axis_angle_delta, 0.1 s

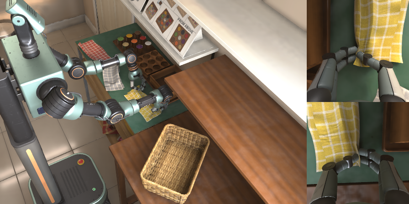R 629 -101 16, 7 32 -95, 99 8 10, 0, tips 0 -6 138, 12 9 142, -12 11 142. L 608 93 16, 12 -30 -95, -99 -9 -10, 0, tips 0 5 139, 12 -10 142, -12 -10 142. Base. Camera -32 -1118 1484, 34 56 -76, 87 -49 3

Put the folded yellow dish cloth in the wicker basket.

right position: -0.4 0.0 0.0; rotation: -0.09 -1.00 0.00 0.7; thumb: 0.0 0.1 0.2; index: 0.0 -0.2 0.1; middle: 0.0 -0.5 0.1
left position: -0.3 0.0 0.0; rotation: 0.43 -0.90 0.01 0.7; gripper: 0.2; thumb: 0.0 0.4 0.4; index: 0.0 -0.1 0.2; middle: 0.0 0.0 0.2
base: 0.0 0.0 0.0
